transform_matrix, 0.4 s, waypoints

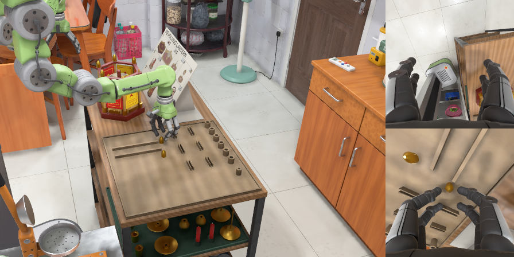R 520 -202 42, 0 0 -100, -27 96 0, 30, tips 18 -23 147, 18 23 147, -18 23 146, -18 -23 146. L 373 467 170, 0 0 -100, 89 -46 0, 126, tips 18 74 147, 18 -74 147, -18 -74 147, -18 74 147. Base. Camera -231 -1422 1028, 49 67 -56, 82 -56 4
right matrix: -0.963 -0.268 0.001 0.520 -0.268 0.963 -0.002 -0.202 -0.001 -0.003 -1.000 0.042; gripper: 0.030; thumb: 0.018 -0.023 0.147; index: 0.018 0.023 0.147; middle: -0.018 0.023 0.146; ring: -0.018 -0.023 0.146
left matrix: 0.459 0.889 -0.003 0.373 0.889 -0.459 -0.004 0.467 -0.005 -0.001 -1.000 0.170; gripper: 0.126; thumb: 0.018 0.074 0.147; index: 0.018 -0.074 0.147; middle: -0.018 -0.074 0.147; ring: -0.018 0.074 0.147
base: 0.000 0.000 0.000

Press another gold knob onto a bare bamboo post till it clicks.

right matrix: -0.964 -0.267 0.003 0.520 -0.267 0.964 -0.002 -0.202 -0.002 -0.003 -1.000 0.034; gripper: 0.031; index: 0.018 0.024 0.147; ring: -0.018 -0.023 0.147
left matrix: 0.459 0.889 -0.004 0.373 0.889 -0.459 -0.003 0.467 -0.005 -0.002 -1.000 0.170
